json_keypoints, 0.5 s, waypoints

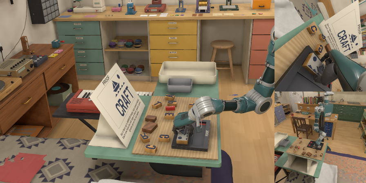R 435 -385 901, -31 -26 -91, 67 -74 -1, 30, tips 15 15 124, 15 74 125, 6 45 63, -10 43 56, -22 42 51. Base. Camera 1283 646 1762, -46 -78 -43, -84 53 -6
{"arm": {"points": [472.1, -353.2, 1011.0, 418.5, -366.2, 901.6, 452.1, -403.2, 901.0], "thumb": [14.8, 14.6, 124.4], "index": [14.9, 74.4, 125.4], "middle": [6.4, 44.8, 62.5], "ring": [-10.0, 42.6, 56.1], "little": [-21.9, 41.6, 50.8]}, "base": [0.0, 0.0, 0.000]}

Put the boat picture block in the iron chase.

{"arm": {"points": [474.1, -350.6, 1010.0, 425.5, -369.0, 900.4, 449.2, -395.2, 900.0], "thumb": [17.3, 34.5, 121.3], "index": [17.1, 54.4, 120.4], "middle": [6.3, 44.8, 62.9], "ring": [-10.1, 42.2, 56.2], "little": [-21.4, 41.3, 51.0]}, "base": [-0.1, 0.0, 0.000]}
